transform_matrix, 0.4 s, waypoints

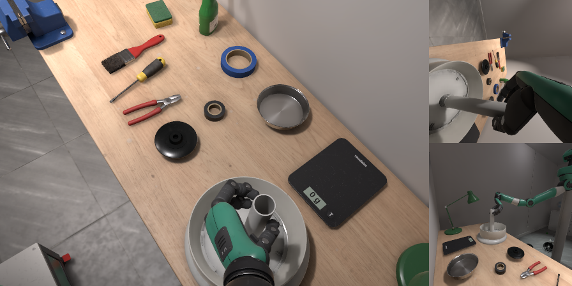R 800 -318 238, 76 8 -64, -11 99 0, 39, tips 21 26 153, 30 85 154, 6 85 154. Camera 612 -419 837, 30 38 -87, 82 -58 3
matrix: -0.635 -0.106 0.765 0.800 -0.067 0.994 0.082 -0.318 -0.769 0.001 -0.639 0.238; gripper: 0.039; thumb: 0.021 0.026 0.153; index: 0.030 0.085 0.154; middle: 0.006 0.085 0.154

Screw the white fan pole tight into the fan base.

matrix: -0.642 -0.031 0.766 0.799 -0.019 1.000 0.024 -0.318 -0.767 0.001 -0.642 0.238; gripper: 0.021; thumb: 0.023 0.036 0.152; index: 0.030 0.078 0.154; middle: 0.006 0.081 0.154
